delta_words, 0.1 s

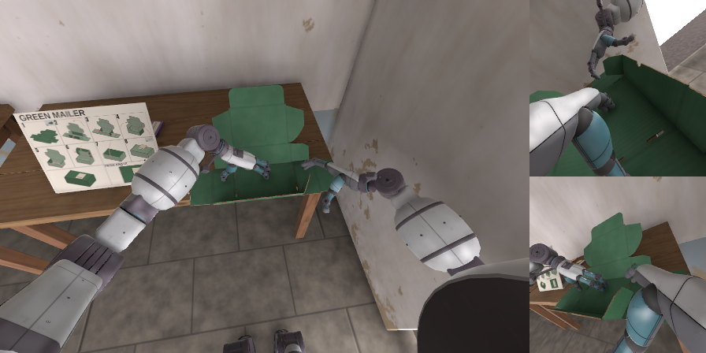R 164 680 426, -81 53 -25, -24 9 97, 119, tips 21 -45 130, 30 160 130, 6 161 132. L -77 731 510, 1 100 6, -100 2 -8, 119, tips 23 27 144, 30 -142 145, 6 -143 146. Base. Camera 744, 0 82 57, 100 0 0

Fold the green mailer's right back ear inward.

R right 31 up 15 away 41 tipnear 9 cw 2 tipright 3t500500500i500500501m500500500 L left 2 down 12 near 3 tipnear 1 tipleft 2t503499501i500499500m501507503 B500500500
